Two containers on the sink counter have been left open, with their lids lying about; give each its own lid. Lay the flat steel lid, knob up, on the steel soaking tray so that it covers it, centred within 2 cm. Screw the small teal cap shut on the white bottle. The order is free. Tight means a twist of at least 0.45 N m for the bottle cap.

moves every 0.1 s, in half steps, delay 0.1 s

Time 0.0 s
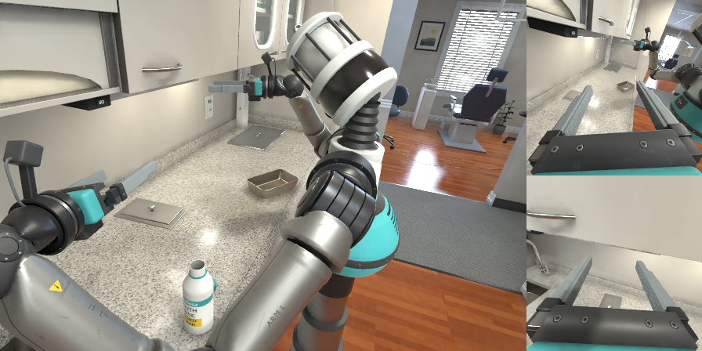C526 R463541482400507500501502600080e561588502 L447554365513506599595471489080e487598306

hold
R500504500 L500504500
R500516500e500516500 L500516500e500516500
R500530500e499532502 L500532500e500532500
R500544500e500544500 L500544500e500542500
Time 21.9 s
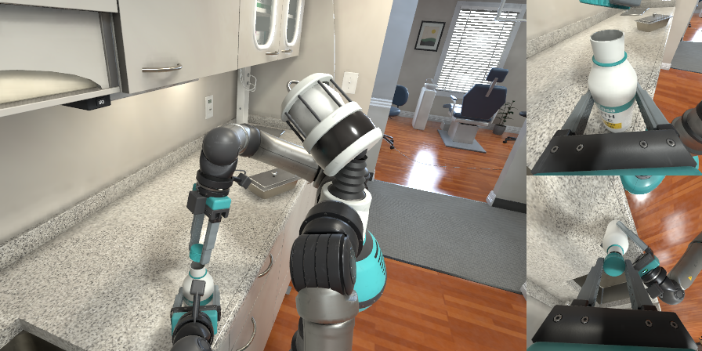C526 R474608375483598488565502424037e492568447 L472635380488536593599500514064e535650316

R502510501
R502510501
R500512500
R500512500
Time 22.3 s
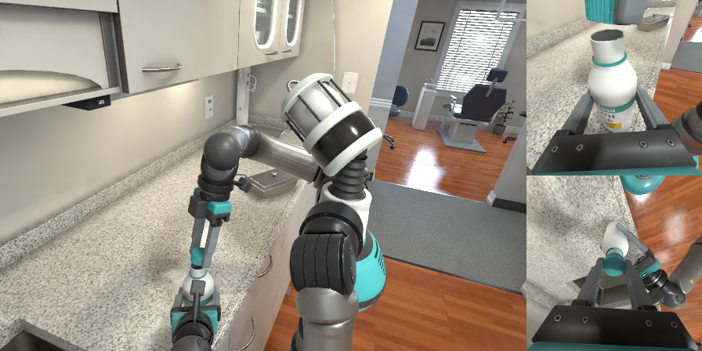C526 R474610375483598488565502424037e491569447 L472635380488536593599500514064e535650316

R498510499
R495506496
R492502494
R494502495504500495500
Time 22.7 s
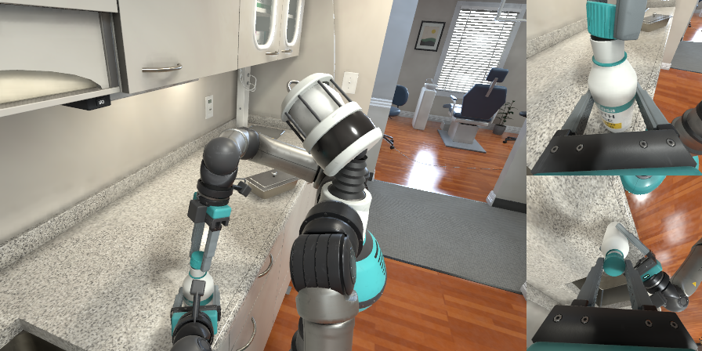C526 R473612374483598488565502424037e491570447 L472635380488536593599500514064e535650316

R498502499512498486500
R500504500514498480500e501478467
R502504501515500479500e506468468
R502504501511500483500e505474473
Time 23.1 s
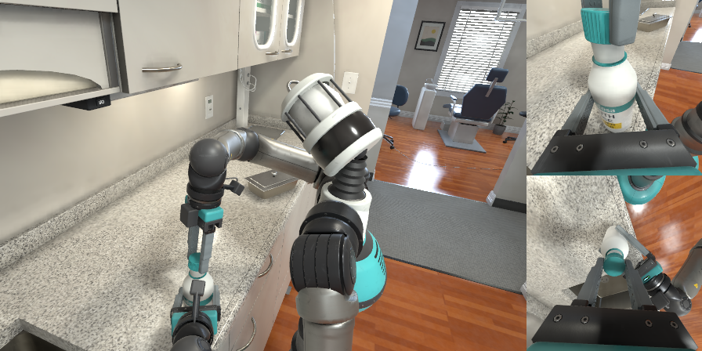C526 R473613374494600496565501424037e491566440 L472635380488536593599499514064e535650316

R501508498
R500510500e503492500
R502512501e500498500
R502508501
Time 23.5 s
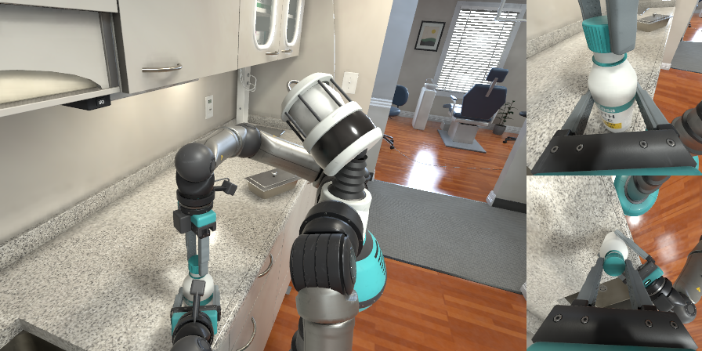C526 R473615374500600500565500424037e492564439 L472635380488536593599499514064e535650316

R500504500
hold
hold
R500500500500514500500
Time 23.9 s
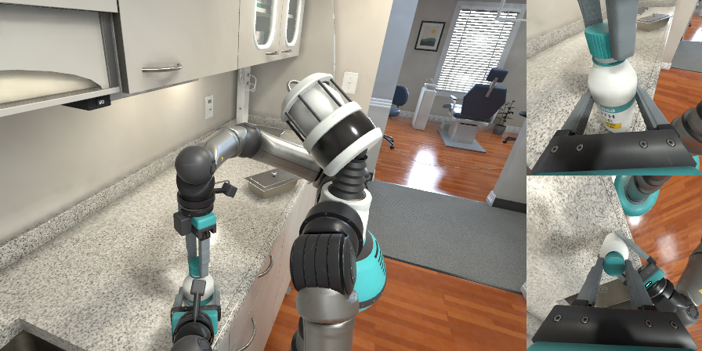C526 R473615374500600500565500424037e491565439 L472635380487536593599500513064e535650316

R500502500500538500500
R500502500498562499500
R500502500498580499500
R500502500498588499500
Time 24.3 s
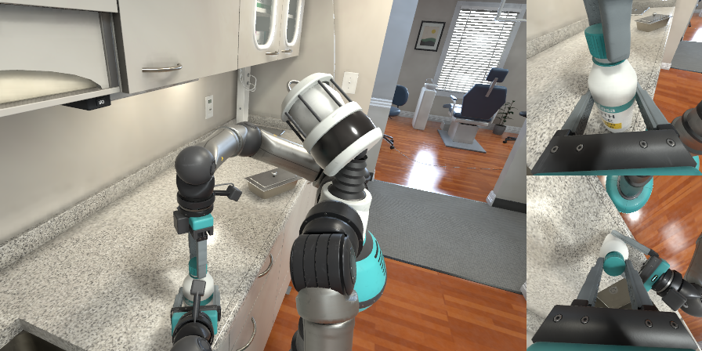C526 R473616374500600500536500407037e492563439 L472635380487536593599500513064e535650316

R501502498498590499500
R501502498498592499500
R501502498498592499500
R498502499498590499500
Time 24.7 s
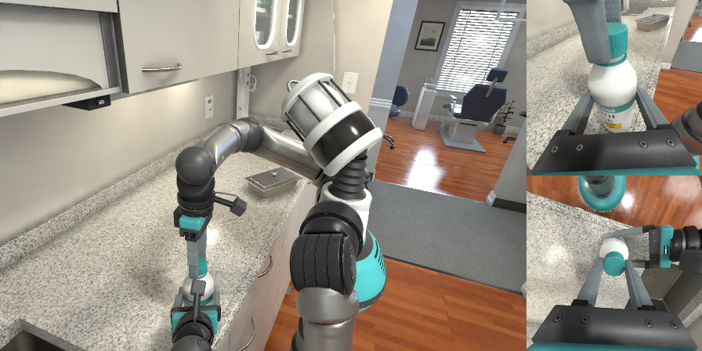C526 R473616374500600500468500405037e493560439 L472635380487536593599500513064e536650316

R500502497498590499500
R501502498498592499500
R501502498498592499500
R501502498497590500500
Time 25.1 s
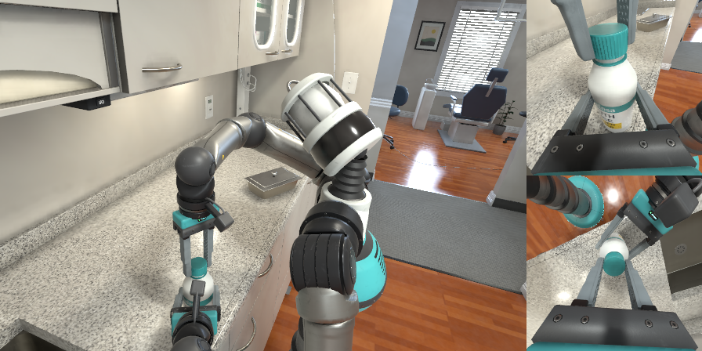C526 R473616374500600501415500448037e495556438 L472635380487536593599500514064e536650316

R500502497497590500500
R500502497497590497500
R500504497497590497500
R500502497497592500500
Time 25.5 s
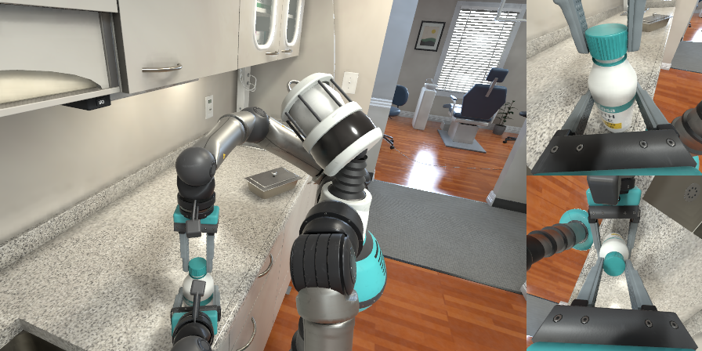C526 R473616374500600501401500513037e496552438 L472635380488536593599499514064e535650316

R500502497497592500500
R500502497496590499500
R500502497496590499500
R500502497497592500500
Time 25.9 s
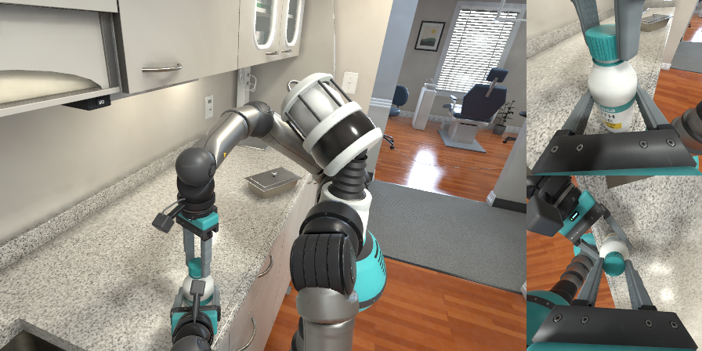C526 R473616375500600501432499573037e499548436 L472635380488536593599499514064e535650316

R500502497497592500500
R500502497496590499500
R500502497496590499500
R500504494497590500500
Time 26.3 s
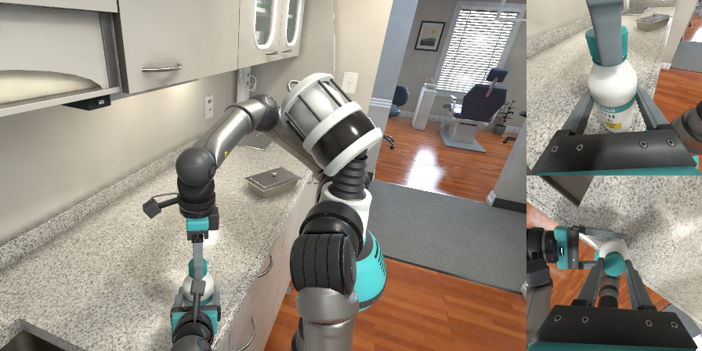C526 R473616375500600501495499600037e502543434 L472635380488536592599500514064e535650316

R500504494497590500500
R500504497496584499500
R500502497494572500500e507492498
R500502497497558500500 L500500500500500500500
